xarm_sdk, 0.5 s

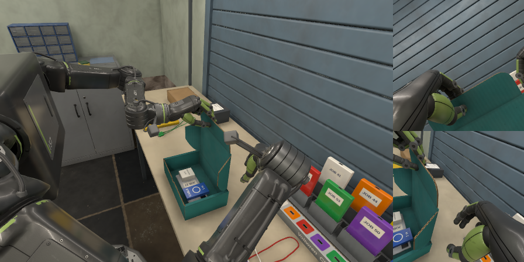R 545 -194 191, -8 34 -94, 78 60 15, 40, tips 15 20 124, 24 74 125, 6 74 125, -10 40 66, -22 40 60. L 518 -17 261, 76 -16 -63, -63 3 -78, 3, tips 15 -36 124, 25 -56 126, 6 -52 124, -10 -40 65, -21 -40 59. Base. Camera 235 -510 592, 36 76 -55, 91 -42 2
right.set_servo_cartesian([545.0, -194.4, 191.0, 171.0, -18.2, 130.4])
right.set_gripper_position(353)
right.move_thumb(15.4, 19.6, 124.2)
right.move_index(23.6, 74.4, 124.9)
right.move_middle(6.4, 74.5, 125.0)
right.move_ring(-10.1, 40.2, 66.0)
right.move_little(-21.8, 39.5, 59.5)
left.set_servo_cartesian([517.9, -17.0, 261.3, -129.0, -4.6, -98.0])
left.set_gripper_position(30)
left.move_thumb(15.4, -35.8, 124.3)
left.move_index(25.0, -56.0, 126.3)
left.move_middle(5.8, -52.2, 124.4)
left.move_ring(-9.8, -40.4, 64.9)
left.move_little(-21.2, -39.6, 58.9)
base.move(0.0, 0.0, 0.0)

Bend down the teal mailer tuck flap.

right.set_servo_cartesian([545.2, -194.4, 191.0, 171.1, -18.3, 130.4])
right.set_gripper_position(348)
right.move_thumb(15.2, 18.9, 124.3)
right.move_index(23.6, 74.5, 124.9)
right.move_middle(6.3, 73.7, 125.0)
right.move_ring(-10.2, 40.6, 65.5)
right.move_little(-21.5, 39.5, 59.6)
left.set_servo_cartesian([493.5, -16.7, 243.1, -115.2, -2.8, -99.1])
left.set_gripper_position(0)
left.move_thumb(15.8, -45.3, 121.0)
left.move_index(22.3, -50.1, 124.4)
left.move_middle(6.0, -49.0, 122.5)
left.move_ring(-9.8, -40.4, 61.9)
left.move_little(-20.7, -39.7, 57.0)
base.move(-0.1, 0.2, 0.0)
